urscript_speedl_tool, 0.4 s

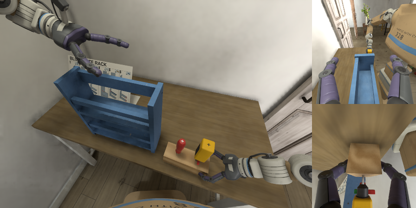R 204 587 167, -66 71 25, -36 0 -93, 63, tips 0 -40 145, 0 39 146. L -119 171 324, 90 34 -28, -30 1 -95, 126, tips 0 74 146, 0 -74 146. Base. Camera 634, 0 75 66, 100 0 0

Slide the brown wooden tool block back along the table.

speedl(in_tool([-0.002, 0.023, 0.000, 0.00, 0.00, 0.01]), a=5) # right
rq_move(159) # right
set_thumb([0.000, 0.000, 0.000]) # right
set_index([0.000, 0.000, 0.000]) # right
speedl(in_tool([0.000, 0.000, 0.000, 0.00, 0.00, 0.00]), a=5) # left
rq_move(0) # left
set_thumb([0.000, 0.000, 0.000]) # left
set_index([0.000, 0.000, 0.000]) # left
set_base([0.000, 0.000, 0.000])
